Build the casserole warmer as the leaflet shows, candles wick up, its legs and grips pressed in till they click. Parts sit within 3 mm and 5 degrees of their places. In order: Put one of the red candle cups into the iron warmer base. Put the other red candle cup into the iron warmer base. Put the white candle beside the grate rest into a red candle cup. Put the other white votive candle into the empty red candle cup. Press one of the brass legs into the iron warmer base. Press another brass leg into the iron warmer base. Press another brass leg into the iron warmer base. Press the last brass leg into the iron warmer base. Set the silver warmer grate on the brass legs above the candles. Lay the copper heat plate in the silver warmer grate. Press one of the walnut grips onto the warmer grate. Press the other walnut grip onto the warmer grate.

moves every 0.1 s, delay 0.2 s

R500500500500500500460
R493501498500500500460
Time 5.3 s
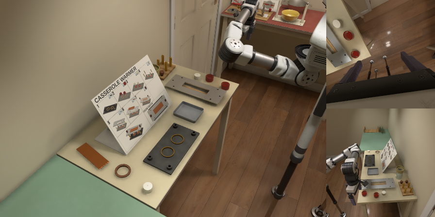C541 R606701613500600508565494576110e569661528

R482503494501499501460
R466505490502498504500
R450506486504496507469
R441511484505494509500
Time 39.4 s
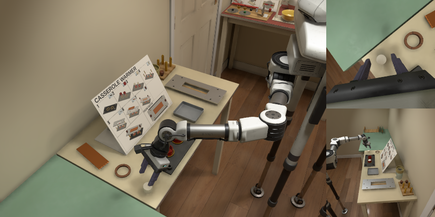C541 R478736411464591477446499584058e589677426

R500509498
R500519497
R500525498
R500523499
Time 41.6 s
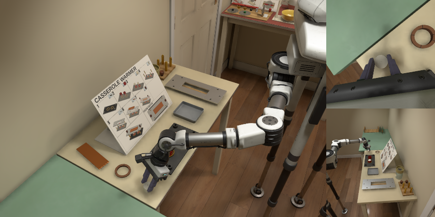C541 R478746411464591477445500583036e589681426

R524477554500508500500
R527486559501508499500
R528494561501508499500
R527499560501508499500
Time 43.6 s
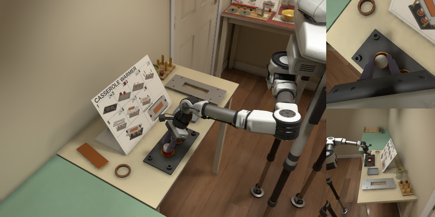C541 R498742456460590484463500593036e599674423

hold
R500500500500500500513
hold
hold
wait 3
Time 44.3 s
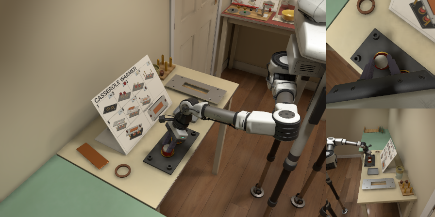C541 R498743456460590484463500593049e599674423

R500498500
R500488500
R501477504
R504470525500502500500
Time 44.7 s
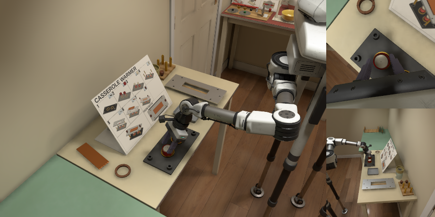C541 R498742456460590484463500593049e599673423

R507469549500505500500
R506473562500508500500
R504478565500511499500
R502482567500512499500
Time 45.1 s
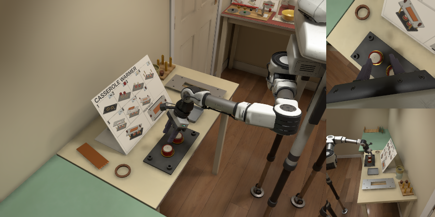C541 R499729470459590486468500595049e595665426

R501485567500512500500
R500487568501512500500
R500489568501512499500
R500490568500512499500
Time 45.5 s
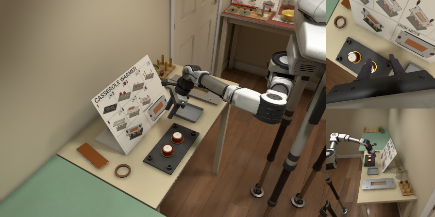C541 R500722499457590493484500599049e580661435

R499491568500512500500
R500493569501512500500
R500494568501512500500
R499495568500512500500
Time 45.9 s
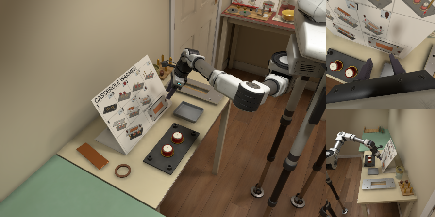C541 R499718528458591501502500600049e564658450

R499496568500513500500
R499498569500513500500
R499499568500512500500
R499500568501512500500
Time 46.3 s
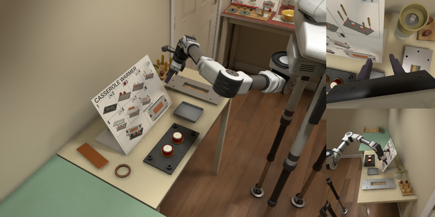C541 R499716557459591509520500598049e549658470

R499501569501512500500
R498504568500512500500
R498507568500512500500
R498511567501511501500
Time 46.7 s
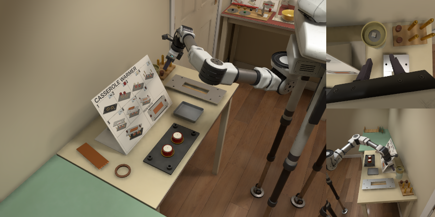C541 R498716587462591515537500593049e541661493

R498515563501509501500
R498521549501506500500
R498524533
R498517516
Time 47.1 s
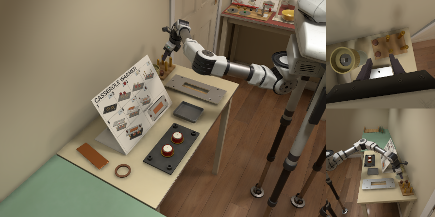C541 R497723616465591521551500586049e538667516

R499509505
hold
hold
hold
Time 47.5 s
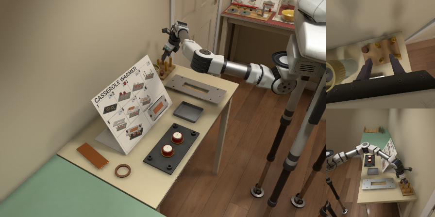C541 R497728621465591521552499586049e538670520

R499507499500500501487
R499514499
R500521499
R500525499499500500500
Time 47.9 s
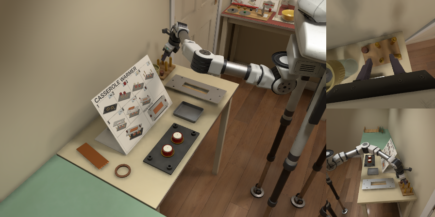C541 R496730620464591522552500586049e538672520

R500522500
R500517500
R500512500
R500509500
